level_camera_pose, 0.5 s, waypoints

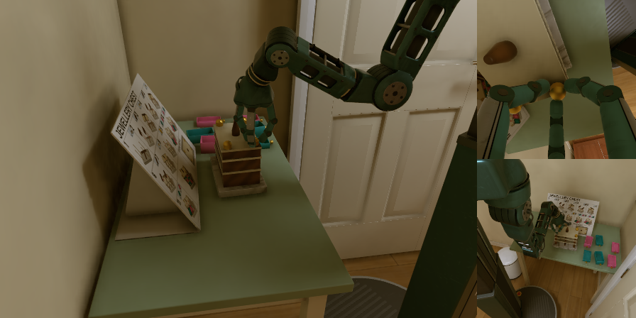R 36 376 774, 1 100 0, 75 -1 -66, 23, tips 0 -19 152, 18 10 153, -18 10 153. Base. Camera 1331, 0 49 87, 100 1 0
R509594443501600500575499434023t500500500i500500500m500500500 B500500500

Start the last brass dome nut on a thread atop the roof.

R509594443500600500597500476004t500507501i497498500m502499500
